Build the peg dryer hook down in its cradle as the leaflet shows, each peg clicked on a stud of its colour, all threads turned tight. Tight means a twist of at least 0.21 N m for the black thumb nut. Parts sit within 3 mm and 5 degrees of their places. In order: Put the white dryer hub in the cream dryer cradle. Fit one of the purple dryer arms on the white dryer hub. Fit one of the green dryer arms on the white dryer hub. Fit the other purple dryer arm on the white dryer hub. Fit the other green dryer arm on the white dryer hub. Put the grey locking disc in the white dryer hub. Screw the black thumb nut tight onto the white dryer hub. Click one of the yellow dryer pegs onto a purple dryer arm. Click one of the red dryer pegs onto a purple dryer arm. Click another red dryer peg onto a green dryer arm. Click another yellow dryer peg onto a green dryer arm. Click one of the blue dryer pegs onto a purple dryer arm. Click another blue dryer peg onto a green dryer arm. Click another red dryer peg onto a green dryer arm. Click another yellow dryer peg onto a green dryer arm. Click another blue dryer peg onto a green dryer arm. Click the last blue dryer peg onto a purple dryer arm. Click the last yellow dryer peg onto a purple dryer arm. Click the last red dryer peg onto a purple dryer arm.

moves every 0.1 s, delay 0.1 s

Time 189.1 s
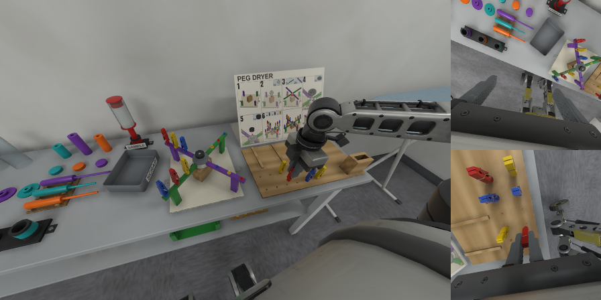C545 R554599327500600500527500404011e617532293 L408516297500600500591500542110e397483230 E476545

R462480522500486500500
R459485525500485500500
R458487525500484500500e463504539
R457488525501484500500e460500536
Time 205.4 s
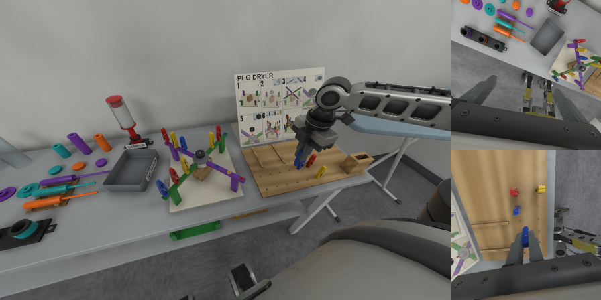C545 R560593338500600500540500408011e618531291 L408516297500600500591500542110e397483229 E476545

R456487524500487500500e470506542
R456487524500487500500
R456488523501487500500
R457487523501487501500
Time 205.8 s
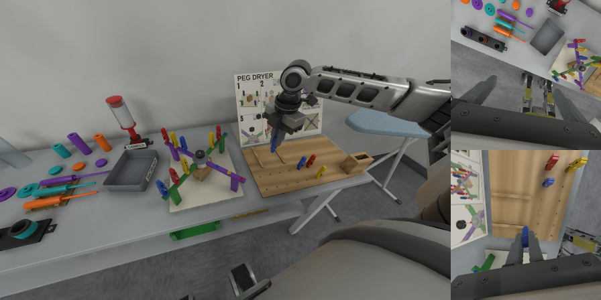C545 R540587349501600500558499418011e604535310 L408516297500600500591500542110e397483229 E476545

R457487524500487501500
R456487524500487500500
R456487523501488500500
R457487523501488500500
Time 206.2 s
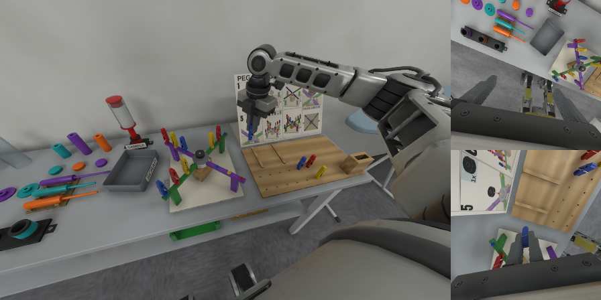C545 R523582358500600499571499430011e585535323 L408516297500600500591500542110e397483229 E476545

R457489523500487500500e453490517
R458492523500487500500
R468501518501491501500
R484515509501496501500
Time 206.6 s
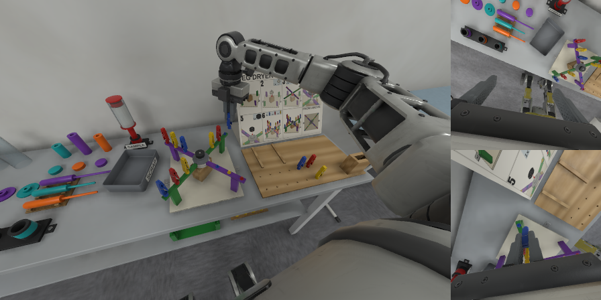C545 R502577368501600499584499446011e564532330 L408516297500600500591500542110e397483229 E476545

R496519503
R500510501
hold
R500500499
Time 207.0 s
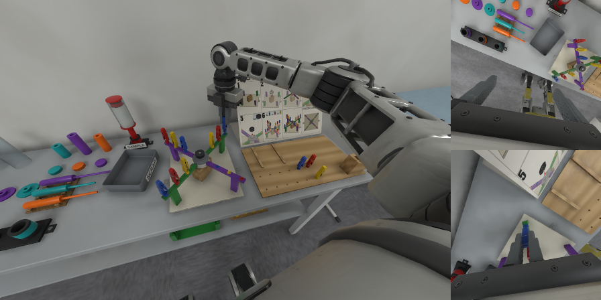C545 R499582370500600500585500448011e560534331 L408516297500600500591500542110e397483229 E476545

hold
R500501500
R500503501
R500505501
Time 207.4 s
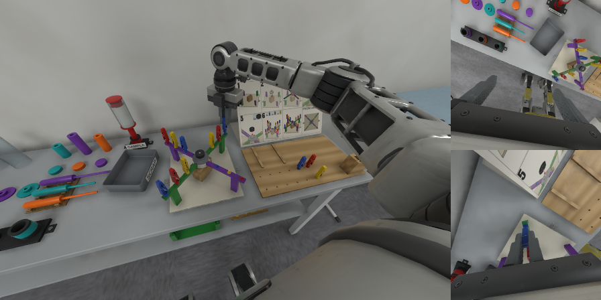C545 R499582370500600500585500448011e560534331 L408516297500600500591500542110e397483229 E476545

R500505500
R500506500
R500508500
R500512500
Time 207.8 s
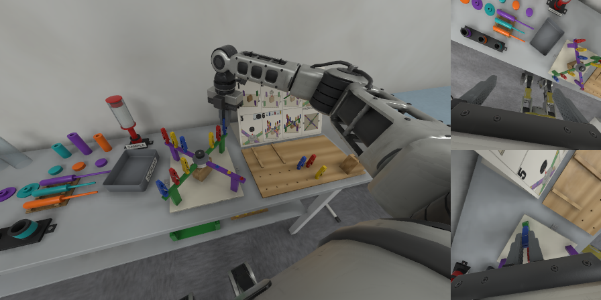C545 R499584370500600500585500448011e560535331 L408516297500600500591500542110e397483230 E476545

R500517500
R500519500
R501518500
R500510500499499500500
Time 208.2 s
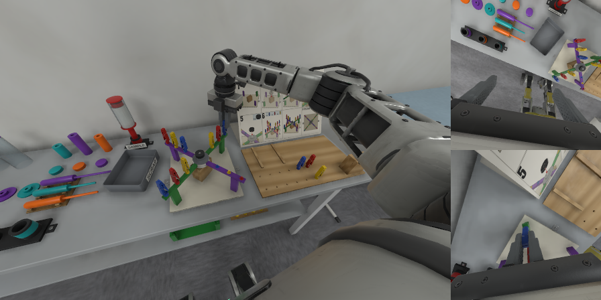C544 R499586371500600501585501448011e560536331 L408516297500600500591500542110e397483230 E476545

R500503500
R499499500499499499500
R499498500
hold
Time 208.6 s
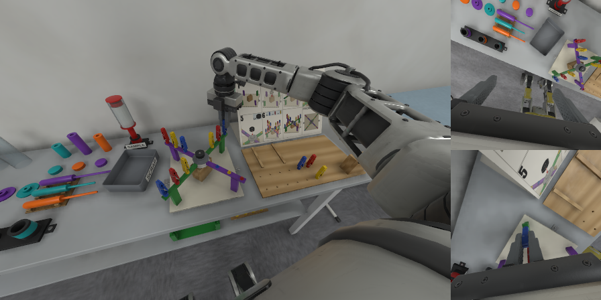C545 R499586370500600500586500449011e559536331 L408516297500600500591500542110e397483229 E476545

hold
hold
R501501500
R501502500500500500513
hold
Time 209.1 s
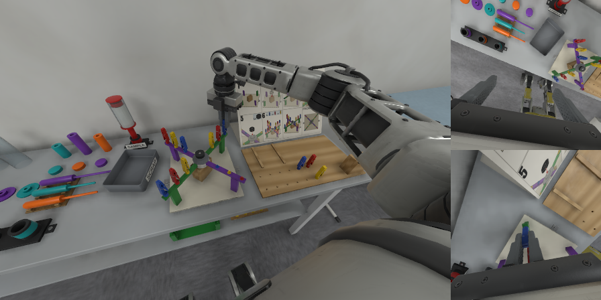C545 R499586370500600500586500449011e559536331 L408516297500600500591500542110e397483229 E476545

hold
hold
R500498500
R500487500
R500474500
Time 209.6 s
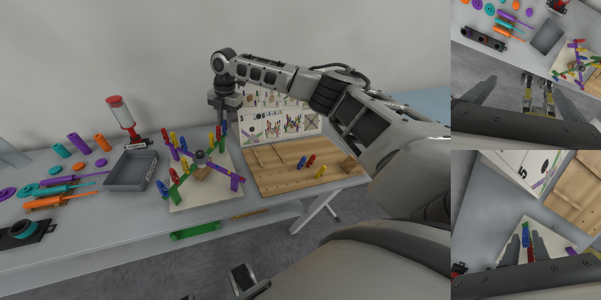C545 R499585370501600500586499449024e559536331 L408516297500600500591500542110e397483229 E476545

R502464499
R508464497500502500500
R524483491500508500500e525493496
R540505485500513500500e544503490
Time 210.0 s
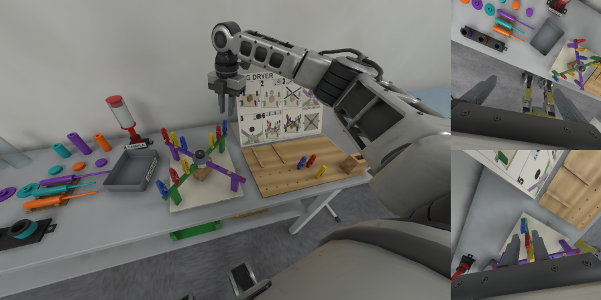C545 R501572370500600500585500448024e560530331 L408516297500600500591500542110e397483230 E476545

R547517482500515500500e551509485
R547519482500515500500e550508481
R547519482499514500500
R547519482499514500500
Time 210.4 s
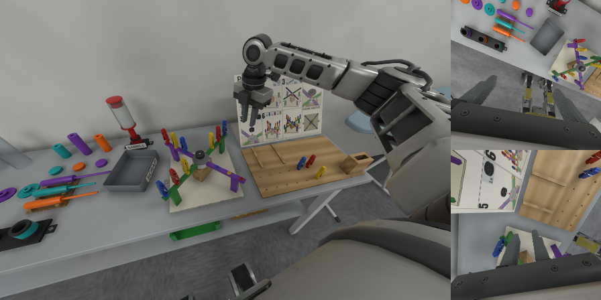C545 R523578362500600501570500429024e581533325 L408516297500600500591500542110e397483229 E476545

R547518482500515500500
R547518482500515500500
R547518482499514500500
R547519482499514500500
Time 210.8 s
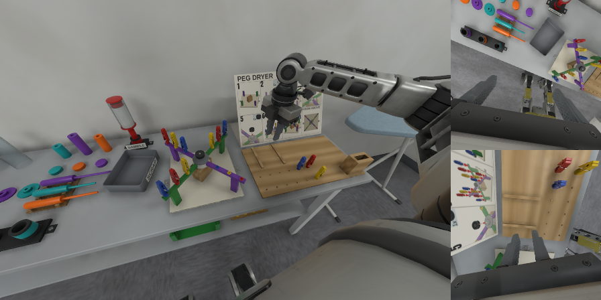C545 R544587354500600501552501415024e600535313 L408516297500600500591500542110e397483229 E476545

R547519482500515500500
R546518483500515500500
R542516484500513500500
R535514487500511499500
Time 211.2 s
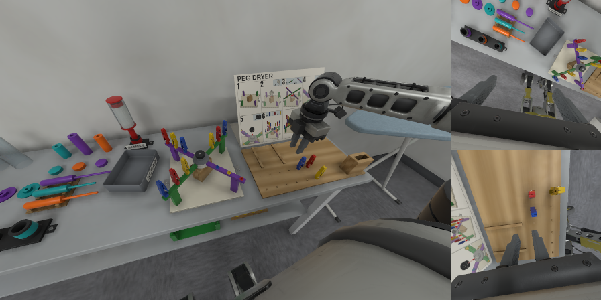C545 R565595346500600500532500405024e614533297 L408516297500600500591500542110e397483229 E476545

R520508492
R506502498499501500500
hold
R500500501500500500500
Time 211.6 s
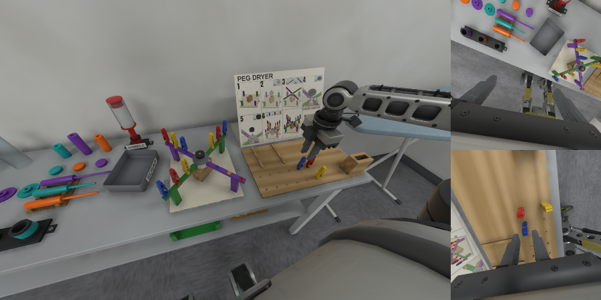C545 R572598344500600500525500403024e618530290 L408516297500600500591500542110e397483229 E476545

R500500500
R500501500
R499508500
R499515501
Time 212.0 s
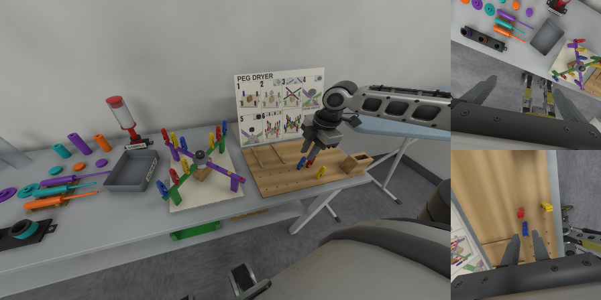C545 R572598344500600500525500403024e618530290 L408516297500600500591500542110e397483229 E476545

R500518501
R500517500
R500514500
R500510500
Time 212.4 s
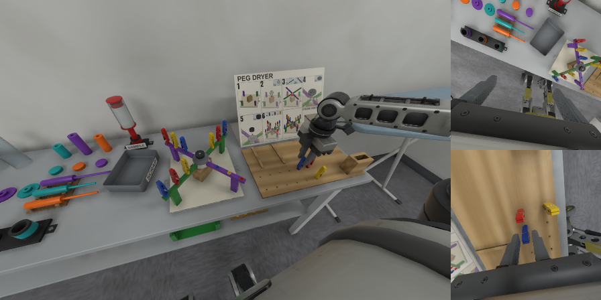C545 R572606344500600500525500403024e618531291 L408516297500600500591500542110e397483229 E476545

R500506500
hold
hold
R500499500500500500476
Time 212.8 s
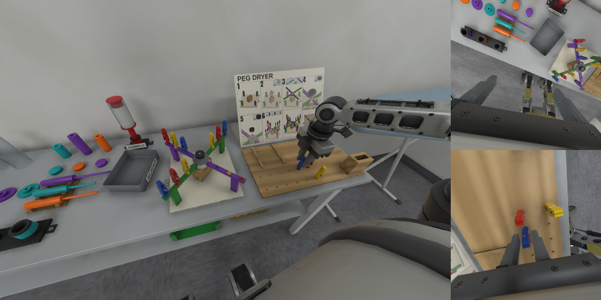C545 R572608344500600500525500403024e617532292 L408516297500600500591500542110e397483229 E476545

hold
hold
hold
R500498500
R500487500
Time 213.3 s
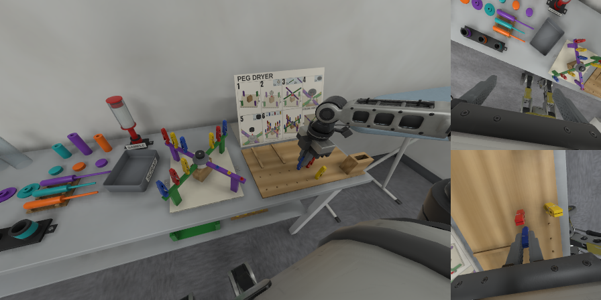C545 R572608344500600500525500403011e617532292 L408516297500600500591500542110e397483229 E476545

R497476499500501500500
R483472496500505500500
R467474494500509500500
R456479492500513500500
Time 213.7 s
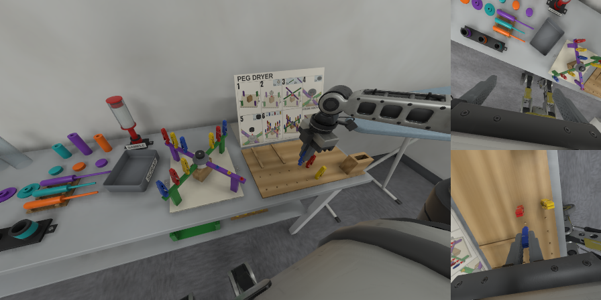C545 R569599343500600500522500402011e617531292 L408516297500600500591500542110e396483229 E476545

R451483491499515500500
R449485490499515500500
R449486490500515500500e475504533
R449486490500515500500
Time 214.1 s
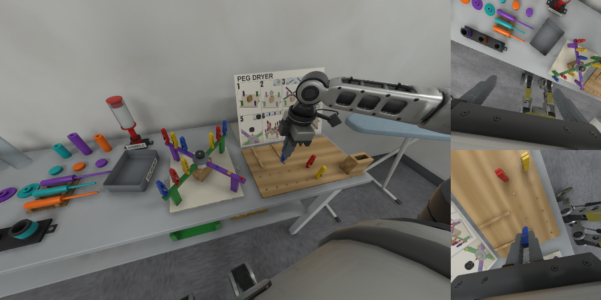C545 R551591340500600500503500400011e610535303 L408516297500600500591500542110e397483229 E476545

R449485490500515501500
R448486490500515501500
R449486490500515500500
R449485490500515500500e456497528
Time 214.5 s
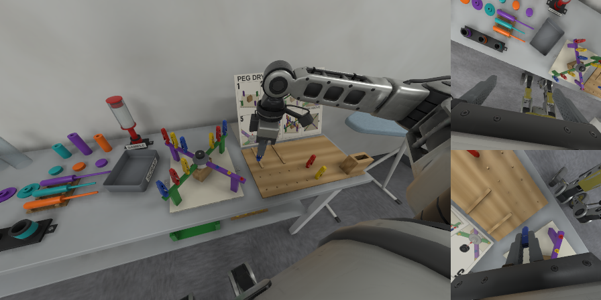C545 R528585335500600500481500402011e595536317 L408516297500600500591500542110e397483229 E476545

R449485491500515501500e454495524
R450488491500515501500e452495520
R454493491500514500500
R470507494500509500500
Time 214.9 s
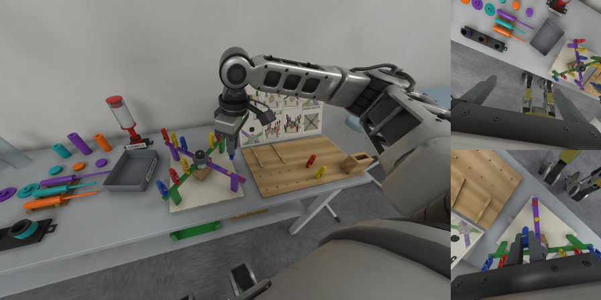C545 R502578329500600500457500410011e574534328 L408516297500600500591500542110e397483229 E476545

R487518498
R497515499
R500506500
hold
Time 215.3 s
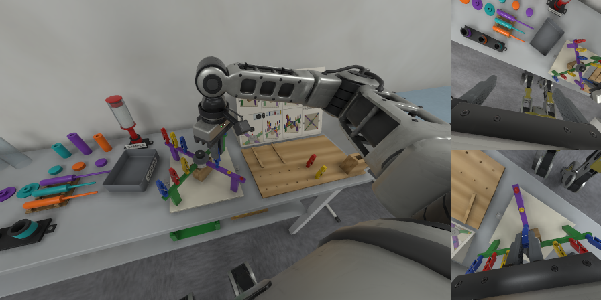C545 R494582327500600500449500414011e565536330 L408516297500600500591500542110e397483229 E476545

hold
R500502500
R500503500
R500504500
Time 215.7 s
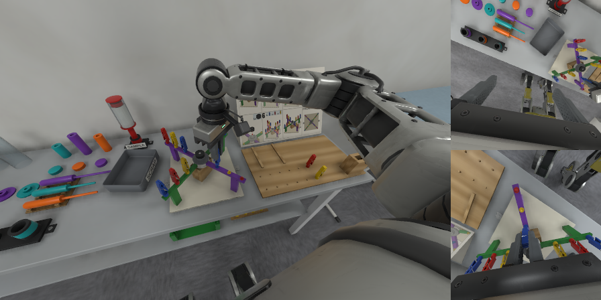C545 R494583328500600500450500414011e566537330 L408516297500600500591500542110e397483229 E476545

R500505501
R500508500
R500510500
R501513500
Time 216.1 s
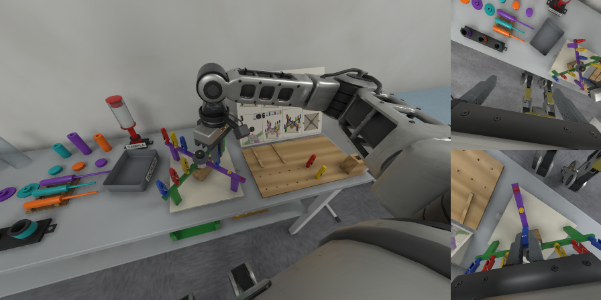C545 R494584328500600500450500414011e566538330 L408516297500600500591500542110e397483229 E476545

R501518500
R501517500
R501512500
R501505500
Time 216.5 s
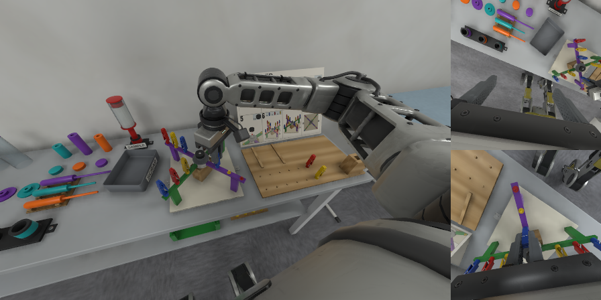C545 R494586328500600501450501414011e566539330 L408516297500600500591500542110e397483230 E476545

R500499500
R500498500
hold
R500498500
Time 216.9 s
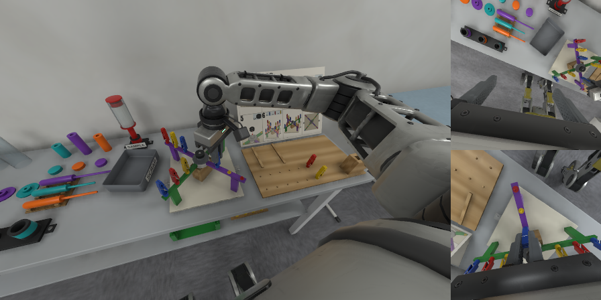C545 R494586328500600500450500414011e566538330 L408516297500600500591500542110e397483229 E476545

hold
hold
hold
R500500500
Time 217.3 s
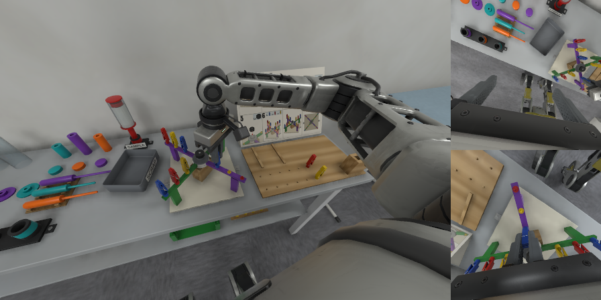C545 R494586328500600500450500414011e566538330 L408516297500600500591500542110e397483229 E476545

R500501500500501500513
hold
hold
hold
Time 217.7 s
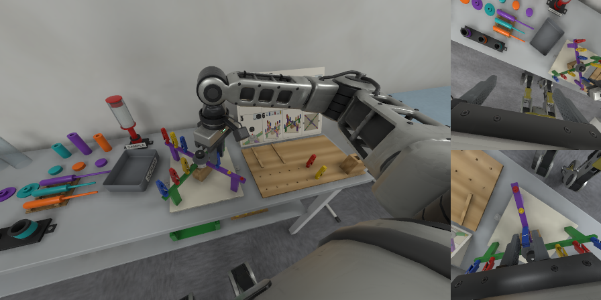C545 R494586328500600500449500414024e566538330 L408516297500600500591500542110e397483229 E476545

R500498500
R500487500
R501474500
R503465500500499500500
R509464500500497500500
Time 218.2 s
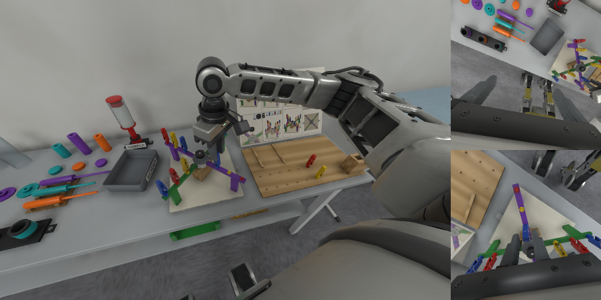C545 R494580328500600500449500414024e565536330 L408516297500600500591500542110e397483229 E476545

R527482501500493500500e524489494
R544504502500490500500
R551515502499488500500
R552516502499487500500
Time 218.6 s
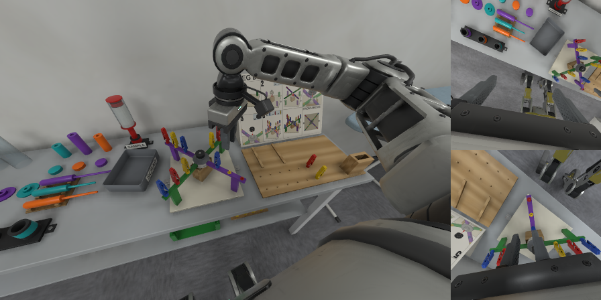C545 R505572329500600501457500410024e576532327 L408516297500600500591500542110e397483230 E476545

R551516502500487500500
R551516502500487499500
R552516502500487499500
R552516502500487500500
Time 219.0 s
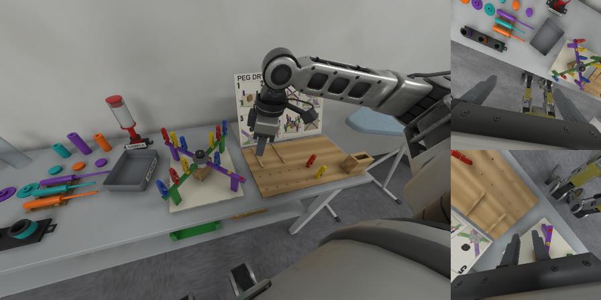C545 R528579330500600500476500403024e598534315 L408516297500600500591500542110e397483229 E476545

R551516502500487500500
R551516502500487500500
R551517502500487499500
R552517502500487499500
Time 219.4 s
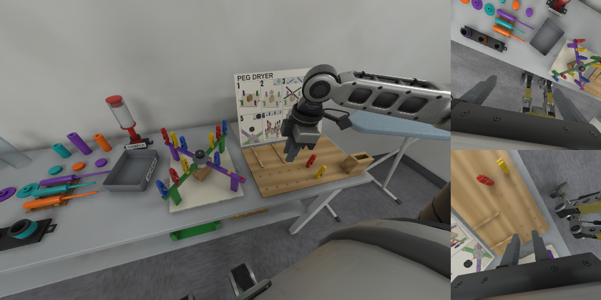C545 R551586331499600500496500400024e615532296 L408516297500600500591500542110e397483229 E476545

R552516502500487500500
R550515502500487500500
R546514502500488500500e509493472
R539512502501490500500
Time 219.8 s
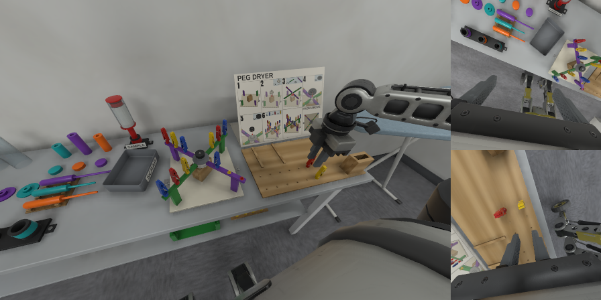C545 R574594332500600499515500401024e622526280 L408516297500600500591500542110e397483230 E476545

R523507501501494499500
R507503500500498499500
hold
hold
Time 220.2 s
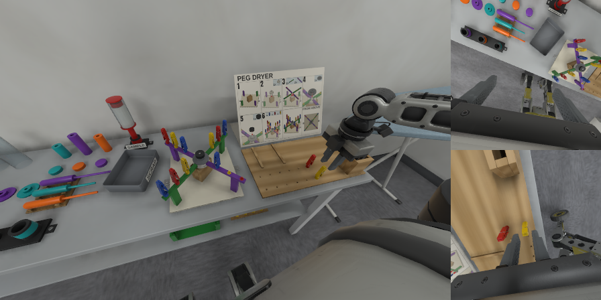C545 R585597333500600500525500403024e624525274 L408516297500600500591500542110e397483229 E476545

hold
hold
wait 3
R499507500
R499515501500499500500
